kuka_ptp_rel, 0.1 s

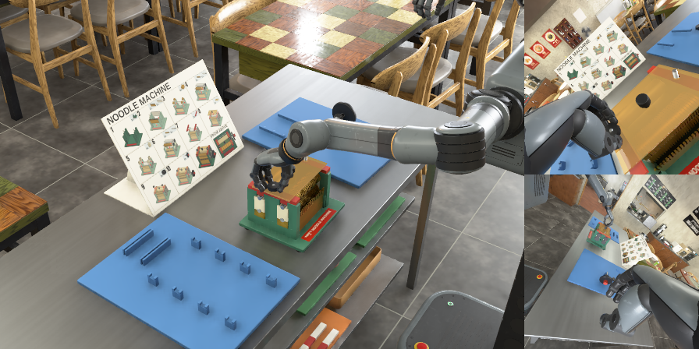R joints 122 110 -104 106 139 -80 -51, 466 -359 344, 0 -1 -100, 33 94 -1, 31, tips 17 23 123, 26 70 125, 6 70 125, -15 70 121. L joints 91 120 -108 122 84 -34 19, 492 475 165, 0 2 -100, -100 8 0, 20, tips 18 -30 123, 25 -65 124, 6 -67 124, -14 -62 121. Torso joints 641. Base. Camera -262 1583 1172, 47 -66 -59, -81 -58 0

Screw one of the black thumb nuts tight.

R: PTP_REL {A1 -0.02, A2 -0.04, A3 -0.02, A4 -0.06, A5 0.02, A6 0.00, A7 -0.05}
L: PTP_REL {A1 1.56, A2 -1.37, A3 -0.10, A4 -3.76, A5 11.15, A6 -2.49, A7 -15.72}
L: GRIP(4.6)
